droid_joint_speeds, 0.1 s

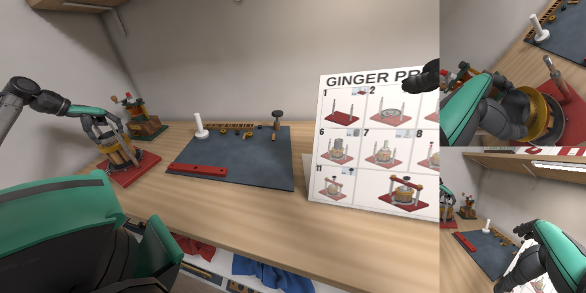R joints 92 62 -48 133 110 -43 20, 374 1 272, -4 64 -77, 49 68 54, 96, tips 15 -12 123, 21 106 124, 4 106 125, -13 107 122, -28 104 102. L joints 111 128 -68 80 102 -86 -36, 181 727 155, 0 1 -100, -98 -20 -1, 67, tips 15 -5 125, 24 -87 126, 6 -87 126, -10 -43 56, -22 -42 51. Torso joints 159. Base. Head 46 26. Camera 169 66 365, 51 64 -57, 70 -70 -17

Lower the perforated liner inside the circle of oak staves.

[0.00, 0.00, 0.00, 0.00, 0.00, 0.00, 0.00, 0.00, 0.000, 0.000, 0.000, 0.000, 0.000, 0.000, 0.000, 0.000, 0.000, 0.000, 0.000, 0.000, 0.000, 0.000, 0.000, 0.03, 0.03, -0.07, 0.03, 0.00, 0.05, -0.02, 0.46, 0.000, 0.000, 0.000, 0.000, 0.000, 0.000, 0.000, 0.000, 0.000, 0.000, 0.000, 0.000, 0.000, 0.000, 0.000, 0.000, 0.000, 0.000, 0.00, 0.00, 0.00]
